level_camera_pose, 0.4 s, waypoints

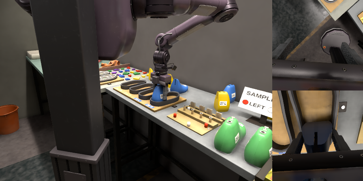R 125 374 917, 0 100 -1, 60 -1 -80, 62. L -397 101 1176, 0 100 0, 97 0 -23, 110. Base. Camera 430, 0 35 94, 100 0 0
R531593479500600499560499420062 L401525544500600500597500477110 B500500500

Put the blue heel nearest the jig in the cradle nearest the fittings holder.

R531594479500600499560499420078
